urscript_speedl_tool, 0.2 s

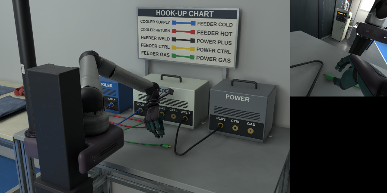R 65 658 1444, 33 92 -23, -39 -9 -92, 24, tips 15 27 125, 23 66 125, 6 67 126, -10 40 66, -21 39 60. Base. Camera 1547, -1 31 95, 100 2 0

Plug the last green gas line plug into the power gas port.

speedl(in_tool([0.000, 0.002, 0.002, -0.02, -0.01, 0.03]), a=5)
rq_move(190)
set_thumb([0.000, 0.000, 0.000])
set_index([0.000, 0.000, 0.000])
set_middle([0.000, 0.000, 0.000])
set_ring([0.000, 0.000, 0.000])
set_little([0.000, 0.000, 0.000])
set_base([0.000, 0.000, 0.00])
